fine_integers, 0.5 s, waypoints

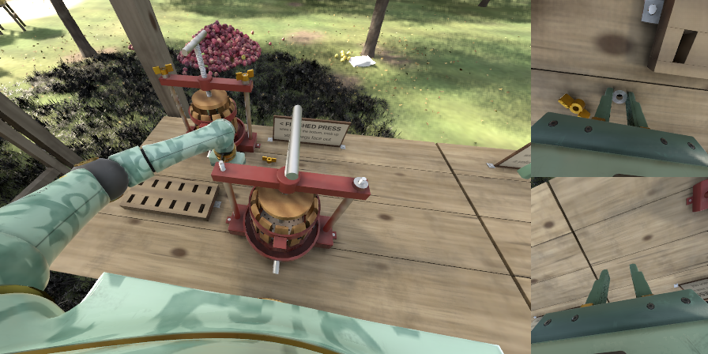R 420 -476 1097, 0 0 -100, 8 100 0, 36. L 520 198 813, 0 -1 -100, 10 100 0, 23. Base. Head 9 54. Camera 137 11 1369, 58 9 -81, 15 -99 0
41991,-47589,109653,-1261,-31355,-65,3643,51955,19781,81342,1546,31372,-79,2340,0,0,0,1518,9413

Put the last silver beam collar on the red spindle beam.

42107,-47640,109546,-1138,-31240,41,3643,51461,19706,85342,1448,31340,-7,0,35,9,-6,1493,9417
